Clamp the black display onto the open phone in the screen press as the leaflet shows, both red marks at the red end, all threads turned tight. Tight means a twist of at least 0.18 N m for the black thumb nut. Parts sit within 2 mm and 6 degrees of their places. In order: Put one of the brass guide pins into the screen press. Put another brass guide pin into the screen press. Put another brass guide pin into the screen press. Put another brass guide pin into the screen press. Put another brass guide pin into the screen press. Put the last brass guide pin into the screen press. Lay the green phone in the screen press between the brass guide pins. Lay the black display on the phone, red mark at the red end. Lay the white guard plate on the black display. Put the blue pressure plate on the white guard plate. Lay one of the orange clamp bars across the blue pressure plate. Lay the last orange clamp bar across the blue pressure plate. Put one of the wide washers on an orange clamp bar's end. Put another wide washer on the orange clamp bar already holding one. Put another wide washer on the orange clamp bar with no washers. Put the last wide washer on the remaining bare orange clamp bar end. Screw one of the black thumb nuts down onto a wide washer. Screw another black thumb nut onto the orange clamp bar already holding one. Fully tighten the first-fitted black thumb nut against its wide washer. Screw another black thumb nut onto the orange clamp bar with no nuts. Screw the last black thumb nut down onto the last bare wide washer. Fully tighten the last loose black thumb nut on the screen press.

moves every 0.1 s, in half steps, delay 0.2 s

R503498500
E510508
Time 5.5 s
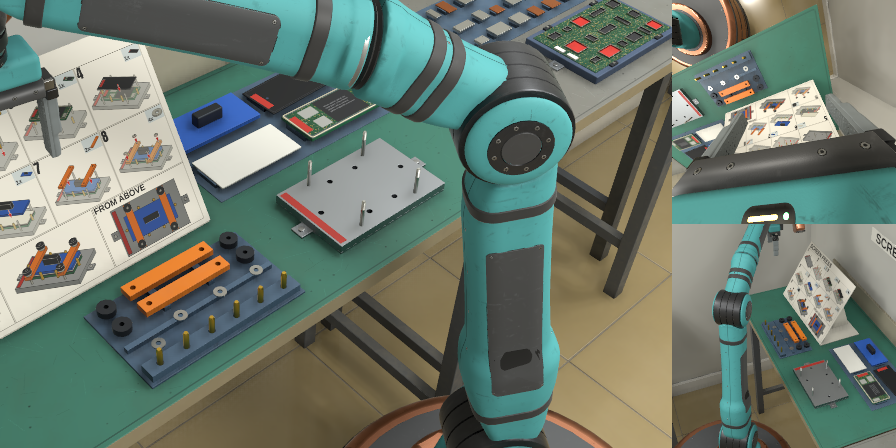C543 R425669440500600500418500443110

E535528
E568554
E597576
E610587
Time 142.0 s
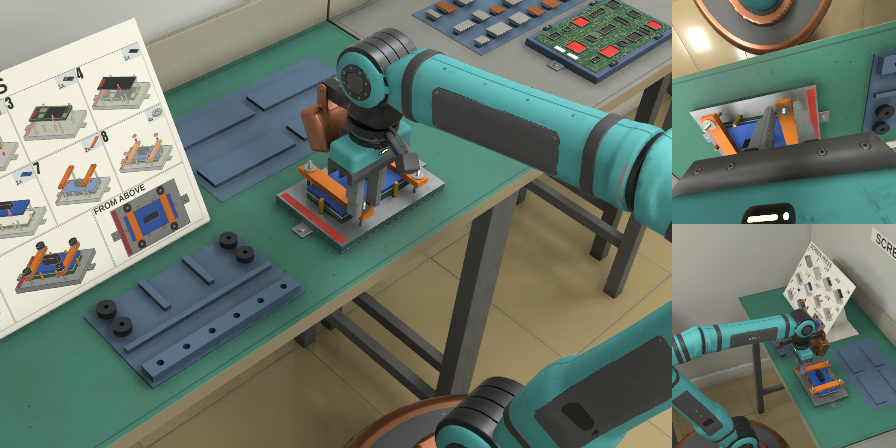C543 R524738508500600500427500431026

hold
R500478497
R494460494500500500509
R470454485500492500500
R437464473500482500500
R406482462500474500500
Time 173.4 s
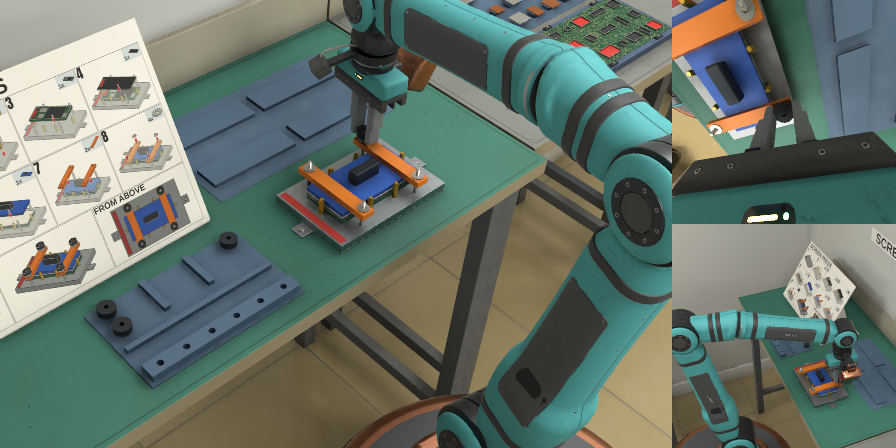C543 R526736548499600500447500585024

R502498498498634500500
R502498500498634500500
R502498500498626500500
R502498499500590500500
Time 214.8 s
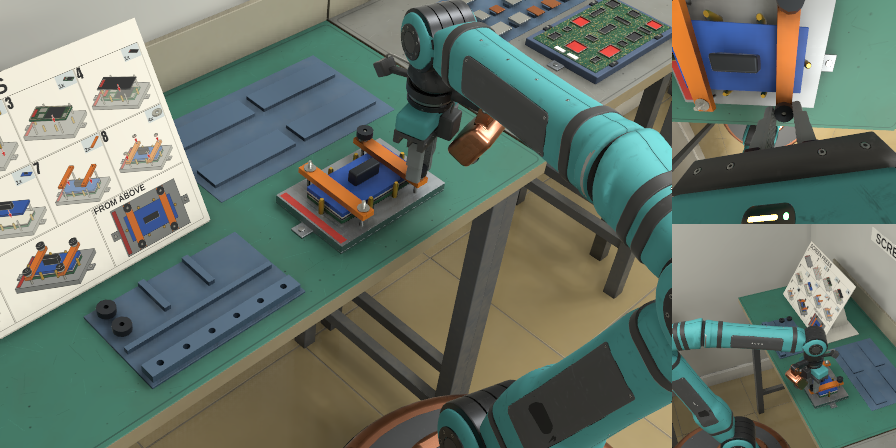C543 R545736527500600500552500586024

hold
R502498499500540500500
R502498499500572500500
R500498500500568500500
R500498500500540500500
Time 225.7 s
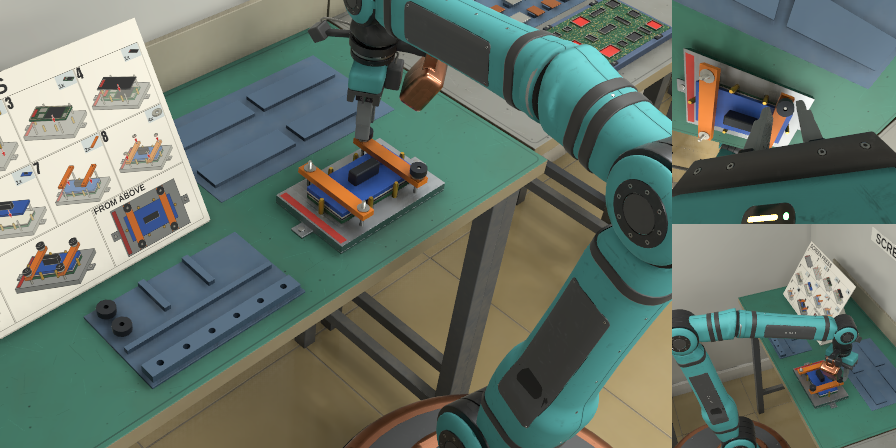C543 R525731547500600500519500598034

R411494393500402500500
R409498390500400500500
R408502389499398502500
R407504388499398502500
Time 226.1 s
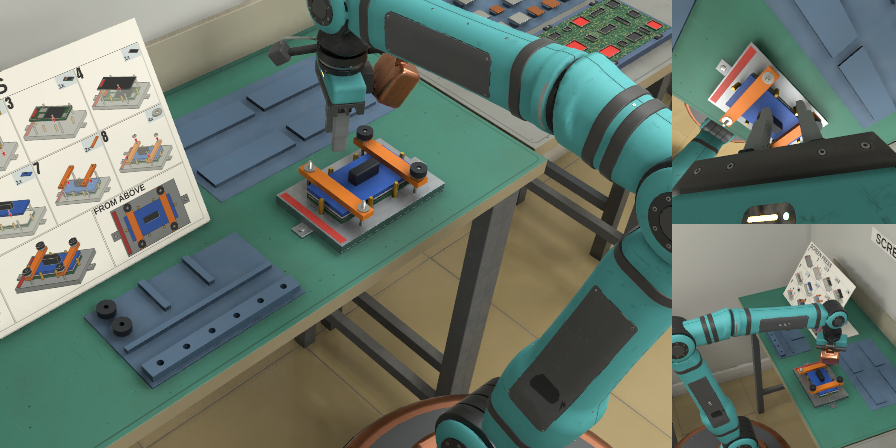C543 R512728532500600500472500596034

R406506388499398502500
R408508387497398500500
R408508389498398501500
R407510388498398501500
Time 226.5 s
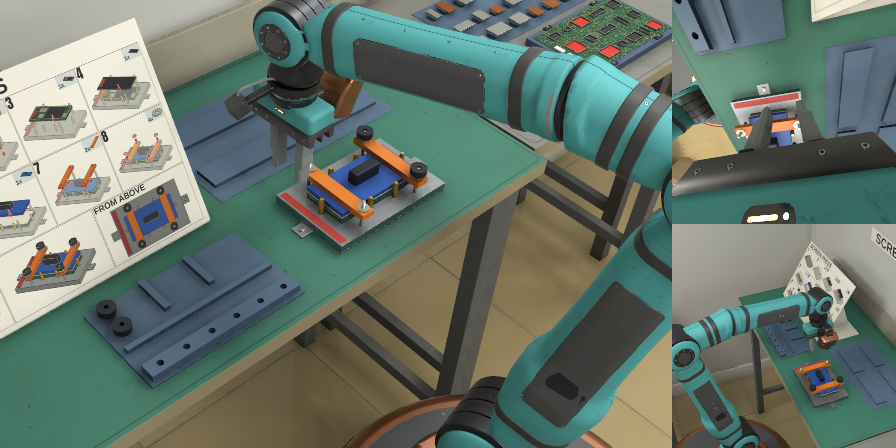C543 R496729514500600501423500564034

R407512389498400501500
R407514389498400500500
R407516388498400500500
R407516389498398502500
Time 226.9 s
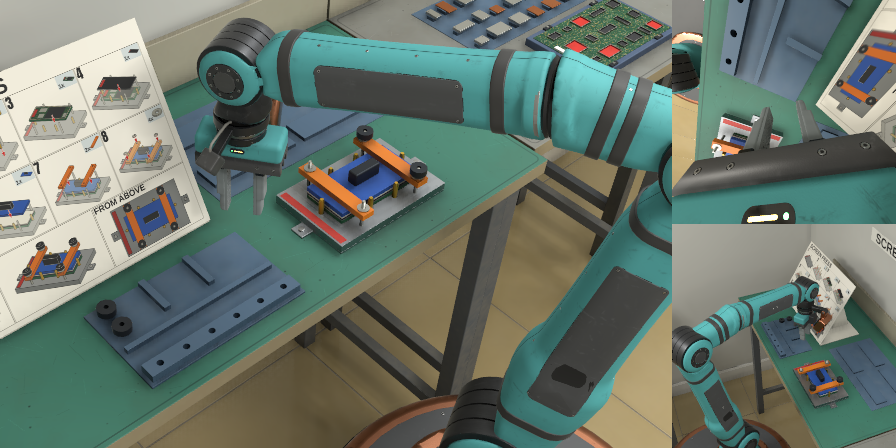C543 R481731495501600501400501510034

R408520390498400502500
R408522390497400501500
R410528393497404501500
R417532401499410502500
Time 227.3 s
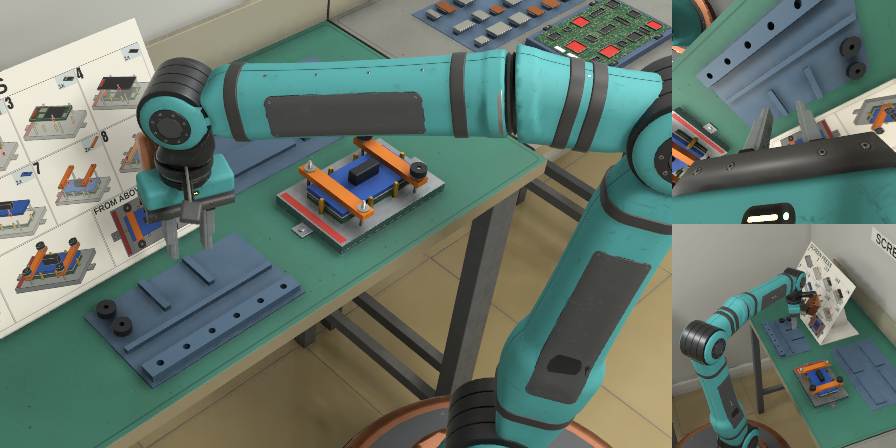C543 R465733477500600501412501453034

R435534421499428501500
R454532444498448501500
R475524471498472501500
hold
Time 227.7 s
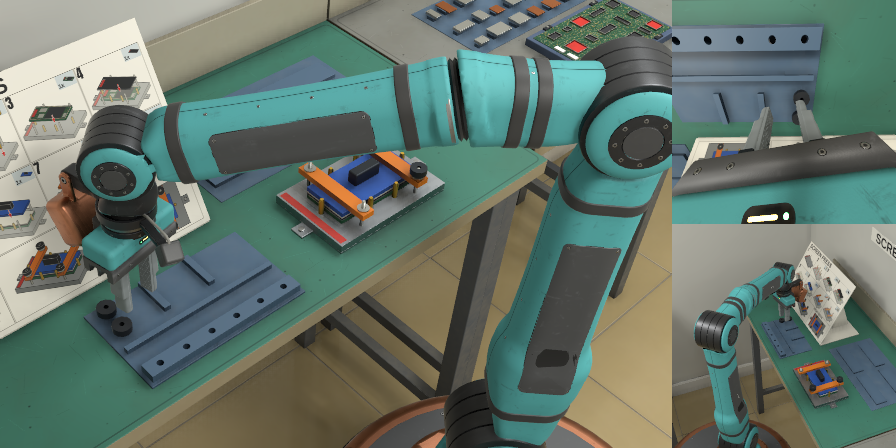C543 R451739461500600501448501415034

R498502496
hold
hold
R502512499500498500500
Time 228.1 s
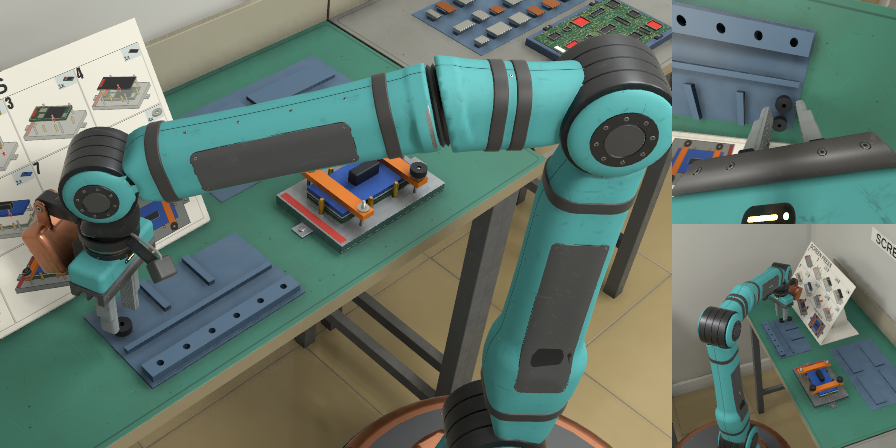C543 R447742457500600500458500409034

R502524499500496500500
R502532499
R502528499
R504518500
hold
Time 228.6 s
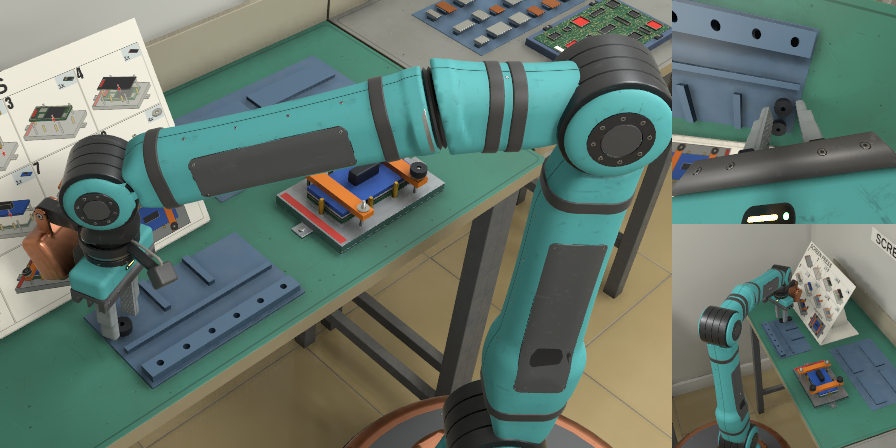C543 R447745457500600500460500408034

hold
R502498499500500500484
hold
hold
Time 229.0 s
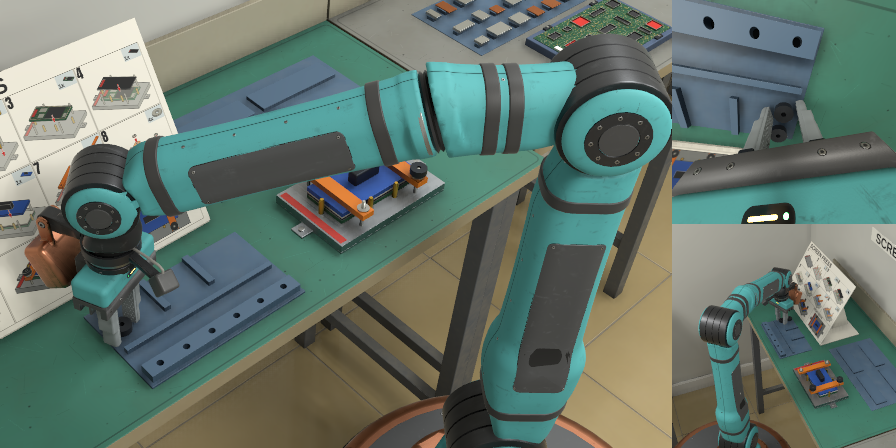C543 R447748457500600500460500408034

hold
hold
R502496499500500500493
R502496499500500500504
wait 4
R505478502501498502500
R509460507501492502500
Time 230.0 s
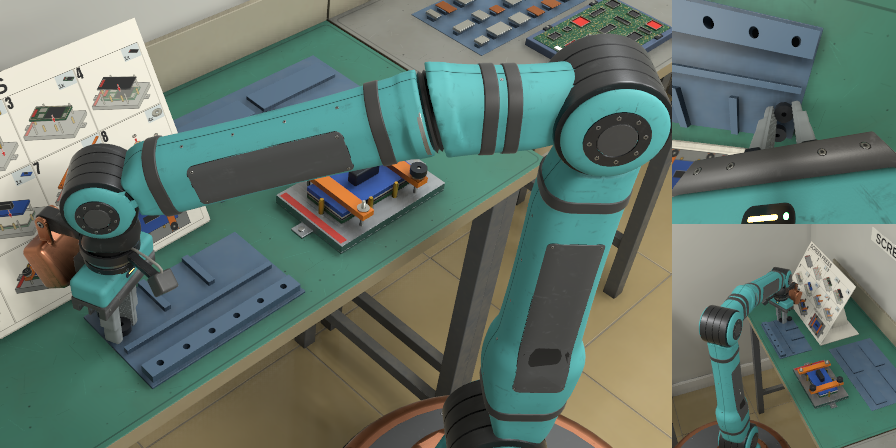C543 R447748457501600500460500408024

R528448529500470500500
R547450556500442500500
R566456582500418500500
R579462597500404500500
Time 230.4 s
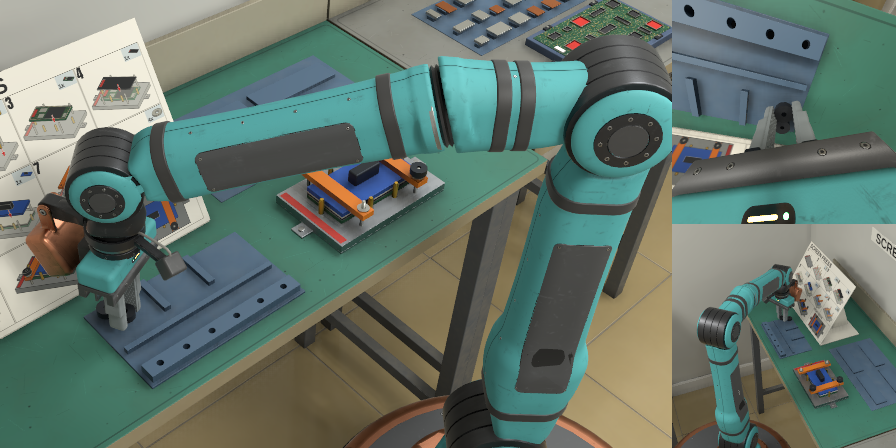C543 R449742459500600500469500405024

R586470602500396500500
R587476603500392500500
R588478604502392500500
R585480603503394499500
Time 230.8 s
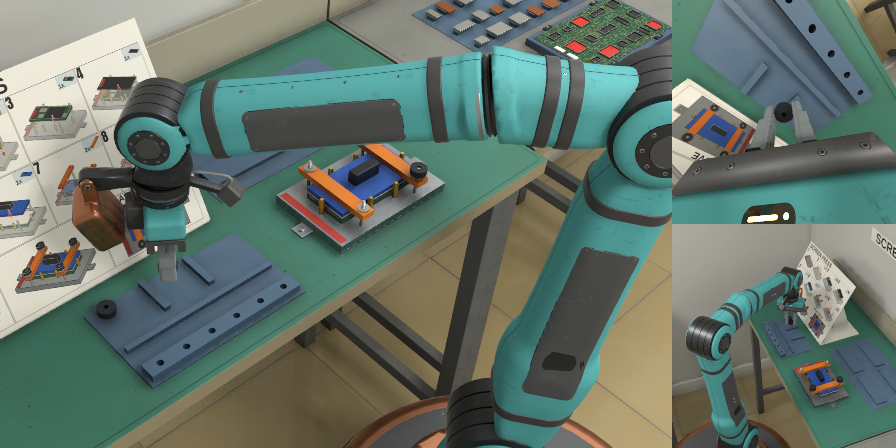C543 R462736475499600499524500403024

R584482601503396499500
R585484601501396498500
R583484601501396499500
R584486602502396499500
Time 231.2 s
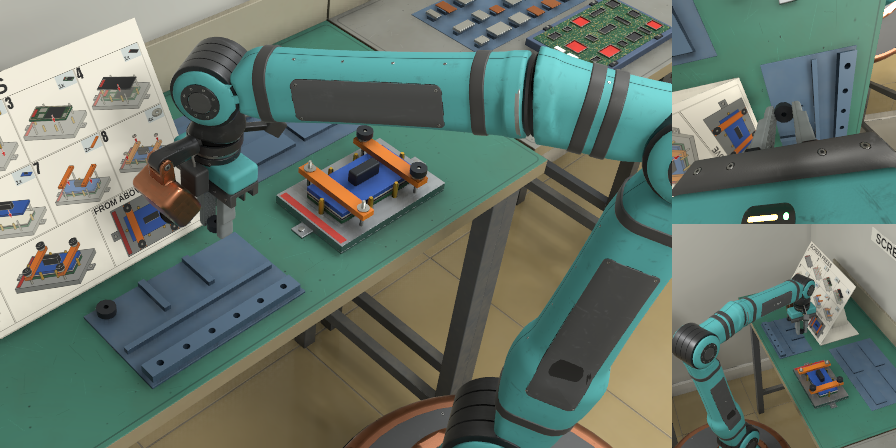C543 R476733493499600499576500435024

R583486601502396499500
R584486601502396499500
R584486600504398499500
R581488597504400498500
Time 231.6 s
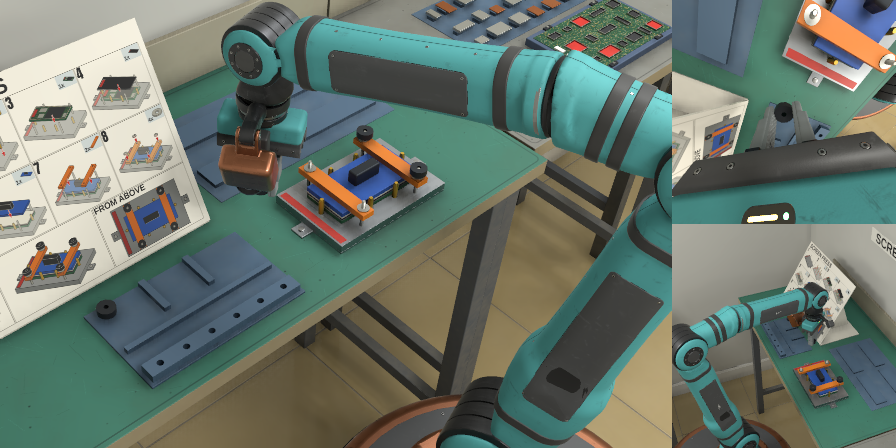C543 R490731510499600499600501491024

R569490582502416498500
R551496561502438499500
R530500537503462499500
hold
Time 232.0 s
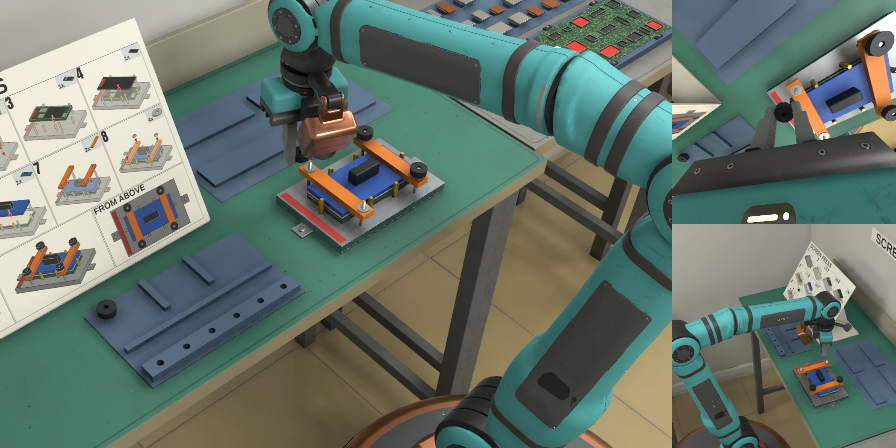C543 R503729525499600499590501544024

R506500506
R502500501
hold
hold
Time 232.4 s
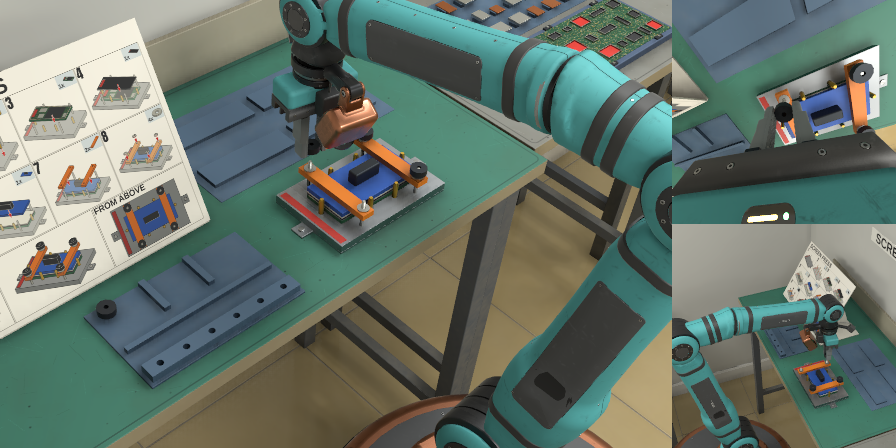C543 R505729529500600500584500554024

R501510498
R501520498
R501528498
R501526498
R501522498
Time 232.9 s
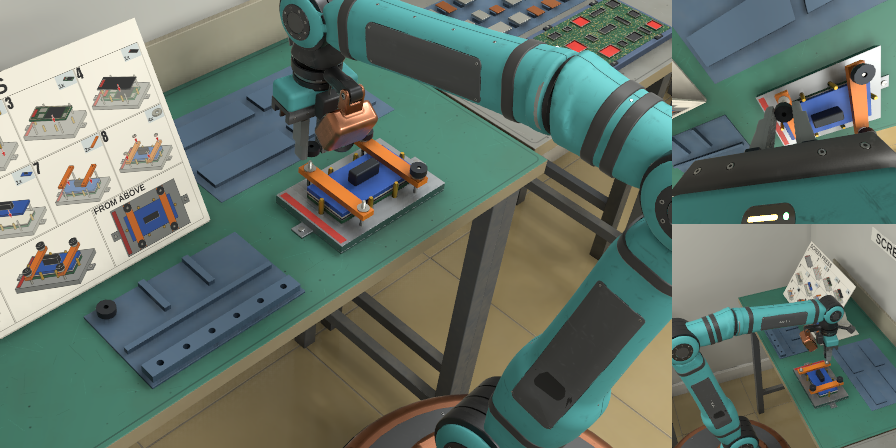C543 R505731529500600500584500554024

R501516498
R501510498
hold
hold
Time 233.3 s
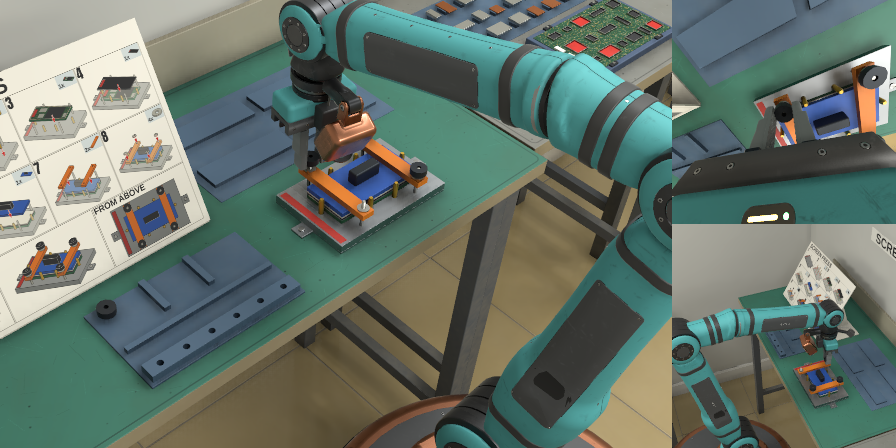C543 R505735529500600500584500554024

R503500499500542500500
R501500498500586500500
R501500498500620500500
R501500498500630500500
